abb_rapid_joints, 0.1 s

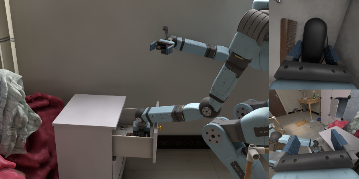R joints 48 -3 -43 65 -72 64 -78, 634 166 513, -23 97 -7, 97 23 9, 94. L joints 18 2 13 54 18 -64 -71, 604 337 25, 22 -26 -94, -78 -63 0, 69. Torso joints 93. Camera -443 1476 916, 65 -67 -36, -72 -70 1
T_ROB_R: MoveAbsJ [47.5,-2.8,-42.6,65.1,-71.9,64.5,-78.1], vmax, fine, tool0;
T_ROB_R: g_MoveTo 94.0;
T_ROB_L: MoveAbsJ [18.2,2.2,12.6,53.9,17.7,-64.0,-70.8], vmax, fine, tool0;
T_ROB_L: g_MoveTo 68.7;
Set_torso [93.2];

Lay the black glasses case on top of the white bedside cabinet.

T_ROB_L: MoveAbsJ [18.1,2.1,12.6,54.1,17.7,-64.2,-70.7], vmax, fine, tool0;
T_ROB_L: g_MoveTo 59.1;
